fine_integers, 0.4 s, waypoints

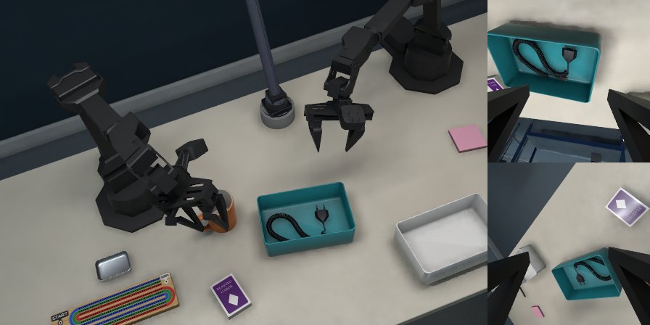R 432 -337 313, 37 35 -86, -61 -60 -51, 66. L 310 1 197, 29 -31 -90, 32 92 -21, 66. Camera 979 -402 1214, -58 16 -80, 42 90 -12
43191,-33723,31302,-24292,10218,-2905,6600,31000,136,19684,4048,27415,-3851,6574

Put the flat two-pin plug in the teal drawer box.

43272,-33643,31337,-24274,10207,-2865,6600,30795,348,19841,4012,27477,-3743,6574
